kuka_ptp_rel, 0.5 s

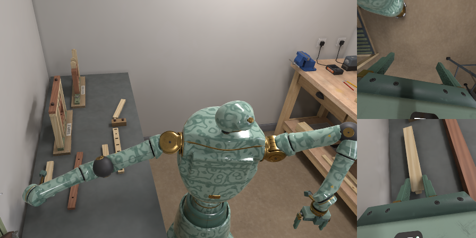R joints 57 69 -21 21 62 -124 -28, 197 -816 866, -69 -17 -71, -25 97 0, 31. L joints -3 129 -29 134 104 -38 46, 310 422 847, 0 0 -100, 1 100 0, 110. Torso joints 244. Base. Camera 1114 -256 2021, -80 3 -60, -1 100 7

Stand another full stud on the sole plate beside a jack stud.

R: PTP_REL {A1 6.33, A2 4.10, A3 10.06, A4 2.31, A5 8.27, A6 -20.59, A7 16.58}
R: GRIP(21.1)
L: PTP_REL {A1 -0.13, A2 0.04, A3 0.19, A4 0.02, A5 0.00, A6 -0.05, A7 0.16}
